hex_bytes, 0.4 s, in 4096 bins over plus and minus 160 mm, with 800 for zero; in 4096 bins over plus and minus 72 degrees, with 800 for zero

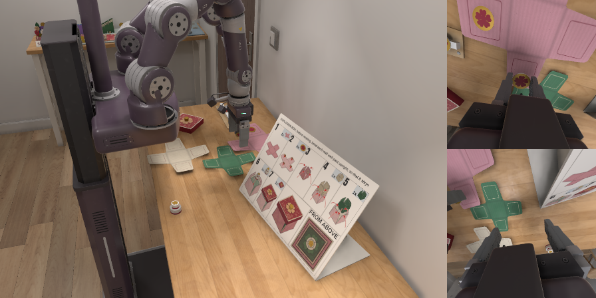R 44 659 1098, 0 100 0, 31 0 -95, 94. L 62 774 1305, 0 100 0, 39 0 -92, 37. Base. Camera 835, 0 55 84, 100 1 0

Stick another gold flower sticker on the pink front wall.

8027FB8008008008000007F081B80780B801814A05800800800
